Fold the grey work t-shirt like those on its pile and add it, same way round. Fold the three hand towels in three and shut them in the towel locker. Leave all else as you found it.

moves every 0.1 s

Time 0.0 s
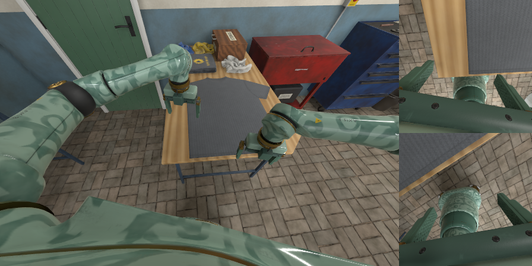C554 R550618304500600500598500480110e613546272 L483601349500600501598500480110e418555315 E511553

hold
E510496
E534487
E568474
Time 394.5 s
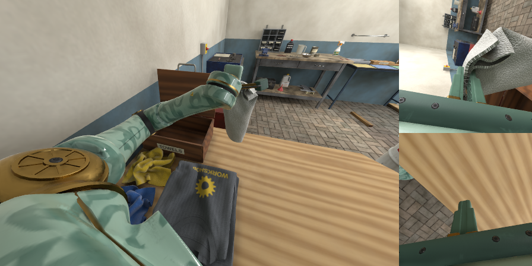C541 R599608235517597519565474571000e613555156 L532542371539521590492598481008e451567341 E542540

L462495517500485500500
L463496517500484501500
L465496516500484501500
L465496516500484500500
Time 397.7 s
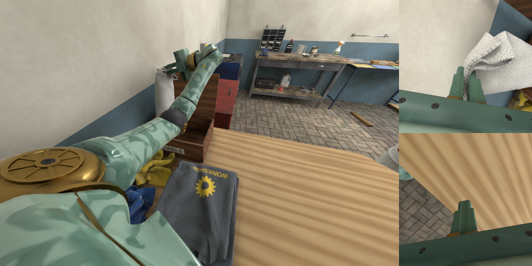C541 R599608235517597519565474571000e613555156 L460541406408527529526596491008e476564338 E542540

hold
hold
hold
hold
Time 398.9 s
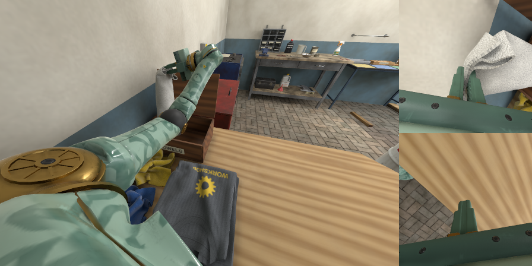C541 R599608235517597519565474571000e613555156 L460541406408527529526596491008e476564338 E542540

hold
hold
hold
hold
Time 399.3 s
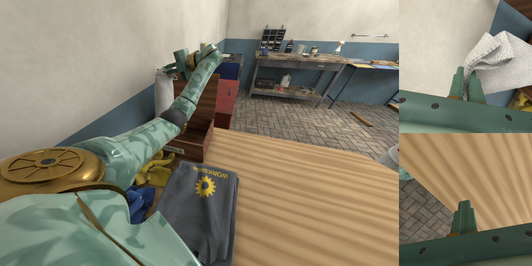C541 R599608235517597519565474571000e613555156 L460541406408527529526596491008e476564338 E542540

hold
hold
hold
hold
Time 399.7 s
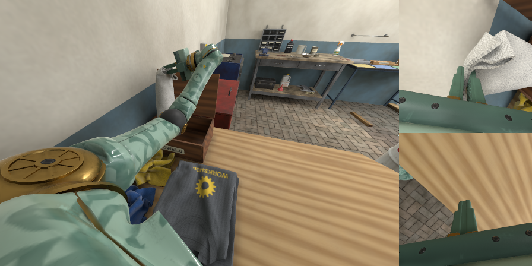C541 R599608235517597519565474571000e613555156 L460541406408527529526596491008e476564338 E542540

hold
hold
hold
hold
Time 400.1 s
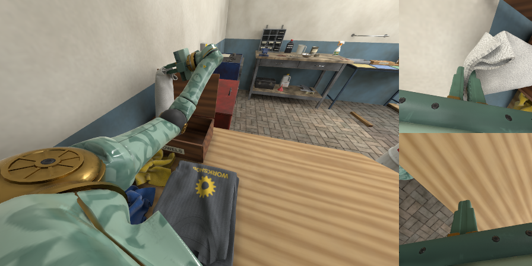C541 R599608235517597519565474571000e613555156 L460541406408527529526596491008e476564338 E542540

hold
hold
hold
hold
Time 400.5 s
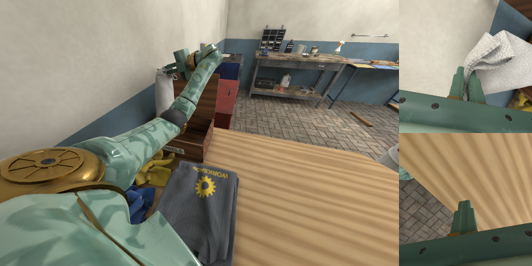C541 R599608235517597519565474571000e613555156 L460541406408527529526596491008e476564338 E542540

hold
hold
hold
hold
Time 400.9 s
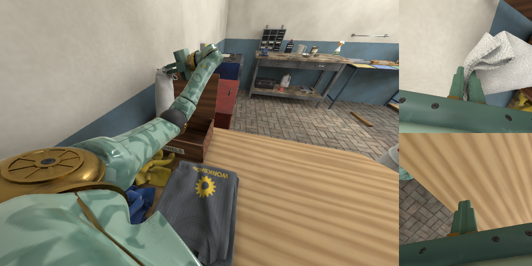C541 R599608235517597519565474571000e613555156 L460541406408527529526596491008e476564338 E542540

hold
hold
hold
hold
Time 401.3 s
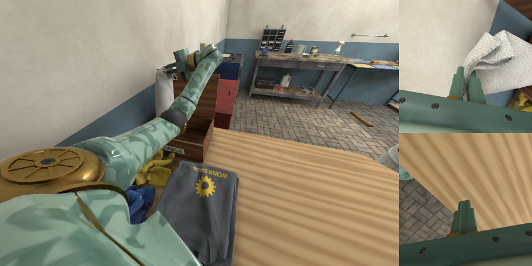C541 R599608235517597519565474571000e613555156 L460541406408527529526596491008e476564338 E542540

hold
hold
hold
hold
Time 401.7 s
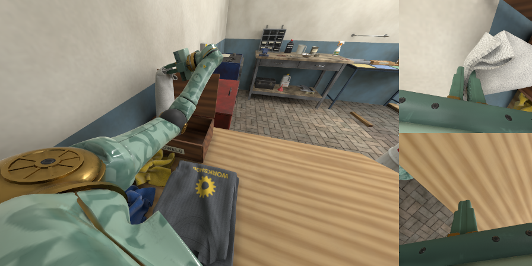C541 R599608235517597519565474571000e613555156 L460541406408527529526596491008e476564338 E542540

hold
L497503501499500493500
L494507502497500487500
L493508502496500485500
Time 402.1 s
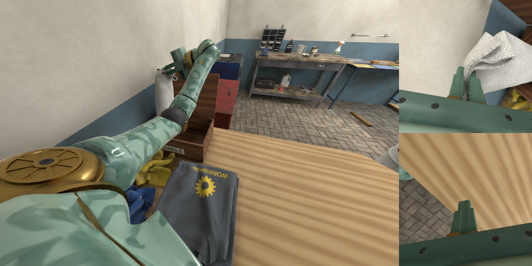C541 R599608235517597519565474571000e613555156 L458543407412539528537592488008e477563338 E542540

L493508501495500486500
L493508501495500485500
L493509502496500485500
L493508501496500485500
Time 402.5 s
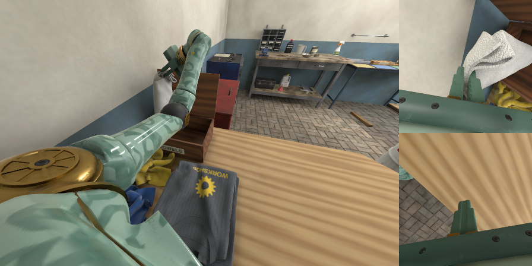C541 R599608235517597519565474571000e613555156 L455547407423558524556581482008e478559339 E542540

L494507501496500486500e506489501
L496504501498500491500e505492500
L499501500
hold
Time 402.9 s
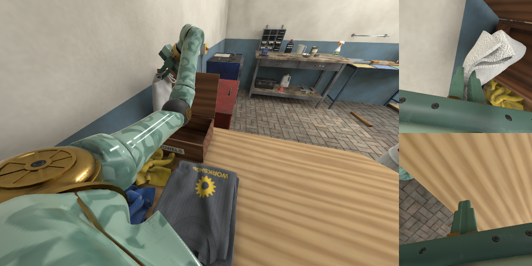C541 R599608235517597519565474571000e613555156 L454549408429567523564574480008e480556339 E542540

hold
hold
hold
hold
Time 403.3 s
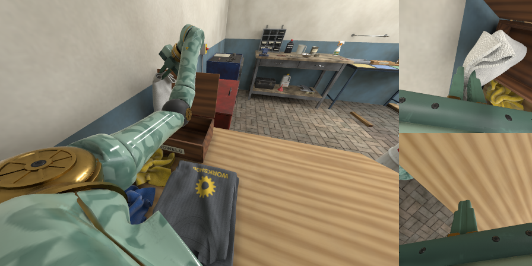C541 R599608235517597519565474571000e613555156 L454549408429567523564574480008e480556339 E542540

L498499500
hold
hold
L500499499
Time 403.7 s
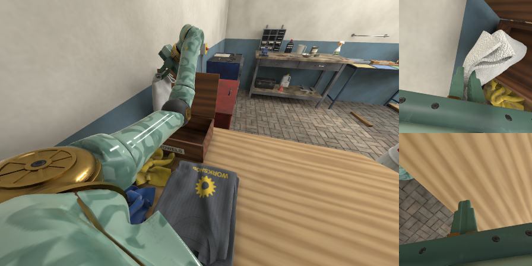C541 R599608235517597519565474571000e613555156 L454549408429567523564574480008e480556339 E542540

hold
L500500499499500500500
hold
hold
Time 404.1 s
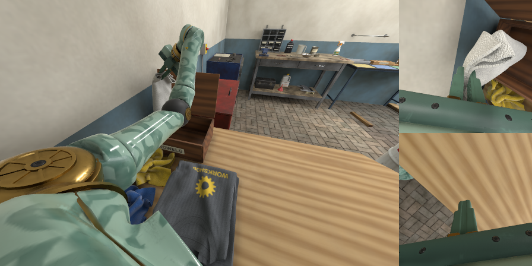C541 R599608235517597519565474571000e613555156 L454549408429567522564574479008e480556339 E542540

hold
hold
hold
hold
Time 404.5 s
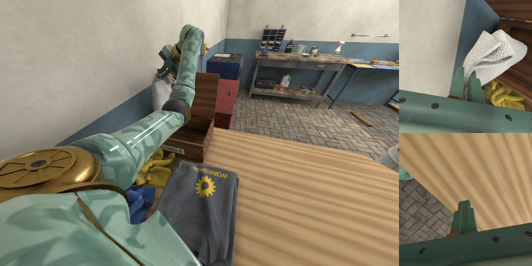C541 R599608235517597519565474571000e613555156 L454549408429567522564574479008e480556339 E542540

hold
hold
hold
hold
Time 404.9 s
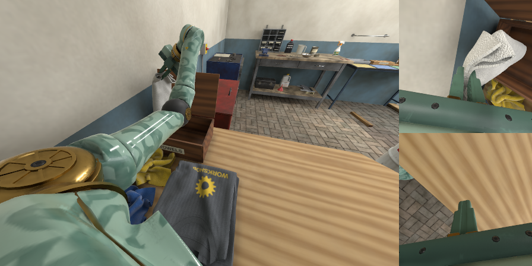C541 R599608235517597519565474571000e613555156 L454549408429567522564574479008e480556339 E542540

hold
hold
hold
hold
hold
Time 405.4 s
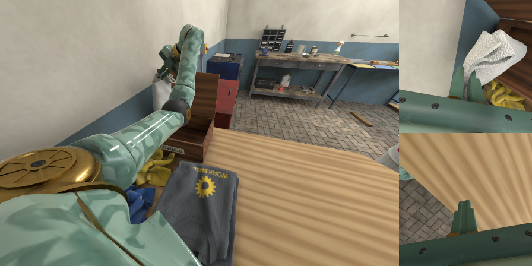C541 R599608235517597519565474571000e613555156 L454549408429567522564574479008e480556339 E542540

hold
hold
hold
hold
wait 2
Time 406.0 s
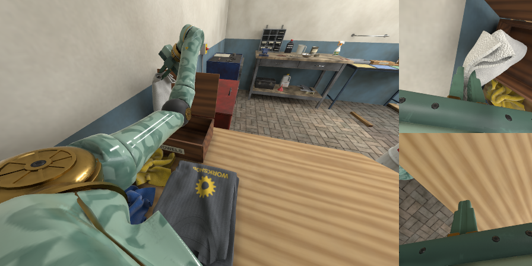C541 R599608235517597519565474571000e613555156 L454549408429567522564574479008e480556339 E542540

hold
L495516501500500498500
L490533503499500497500
L487538503499500497500
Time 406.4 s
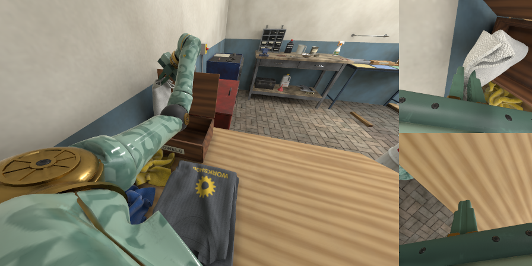C541 R599608235517597519565474571000e613555156 L451558409431569522565573479008e478560339 E542540

L488535503499500496500
L490532502499500496500
L492529501
L492524502500500498500
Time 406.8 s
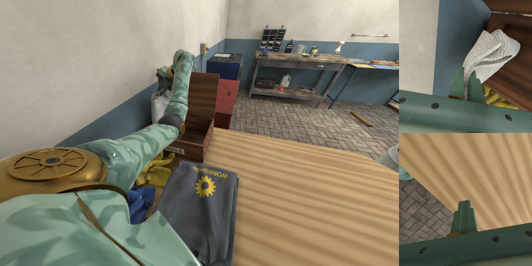C541 R599608235517597519565474571000e613555156 L447572410433572521568570478008e474569337 E542540

L491519502500500497500
L487511503
L483504504
L479501506
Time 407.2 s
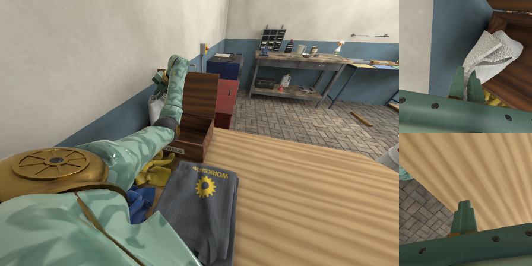C541 R599608235517597519565474571000e613555156 L441576412435573521570568478008e469571337 E542540

L477500507
L484500504
hold
hold
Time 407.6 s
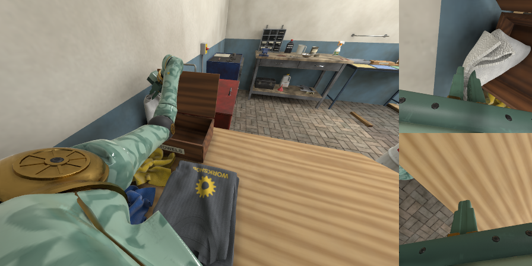C541 R599608235517597519565474571000e613555156 L436576413435573521570568478008e465571339 E542540

hold
hold
hold
hold
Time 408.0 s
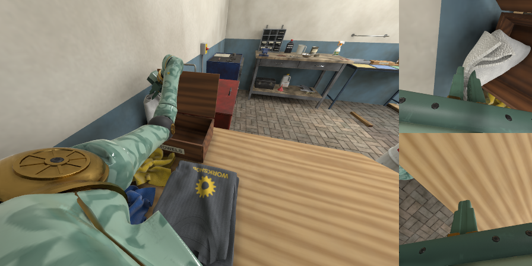C541 R599608235517597519565474571000e613555156 L436576413435573521570568478008e465571339 E542540

hold
hold
hold
hold
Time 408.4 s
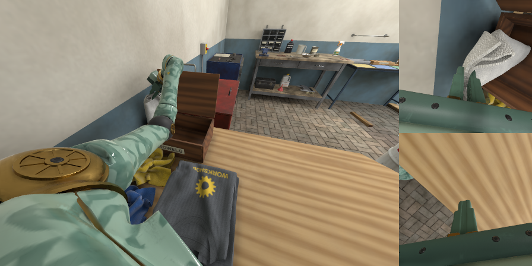C541 R599608235517597519565474571000e613555156 L436576413435573521570568478008e465571339 E542540

hold
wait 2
L498500500499499499500
L492501502499499497500
L486503504499500495500
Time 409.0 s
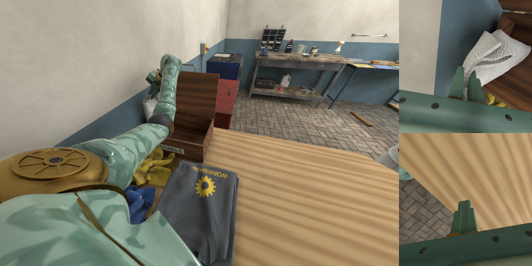C541 R599608235517597519565474571000e613555156 L434577414437575520571566478008e464570339 E542540

L491509502498501494500e490499502
L501513499498500494500e496502500
L512511496499500496500
L519505494
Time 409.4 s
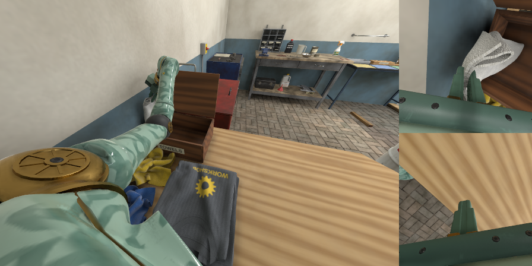C541 R599607235517597519565474571000e613555156 L435581413442579518575561476008e463570339 E542540

L526501492500500498500
L531501490
L535501489499500498500
L537502488
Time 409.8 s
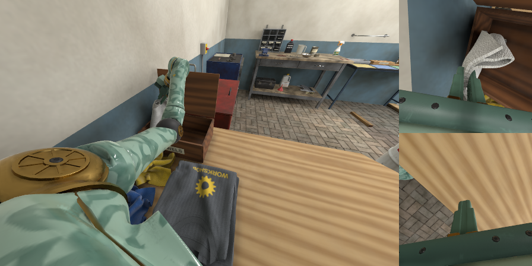C541 R599607235517597519565474571000e613555156 L449582409444581518577559476008e472572336 E542540

L539506488
L539512488500500501500
L539519488500500502500
L536523488500499502500
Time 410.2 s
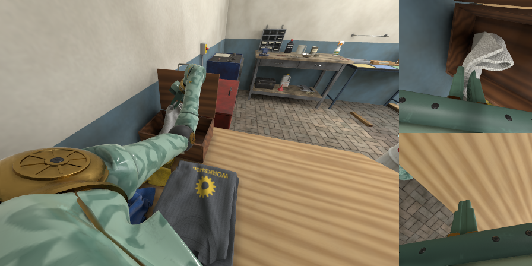C541 R599608235517597519565474571000e613555156 L466588404442579518576561476008e483575331 E542540

L531525490501499503500
L526525492501500504500
L520527493501500504500
L516527495501500504500
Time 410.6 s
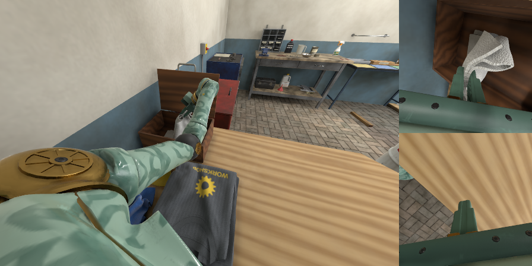C541 R599607235517597519565474571000e613555156 L476599401437575519572566477008e488580326 E542540

L508518497
hold
hold
hold
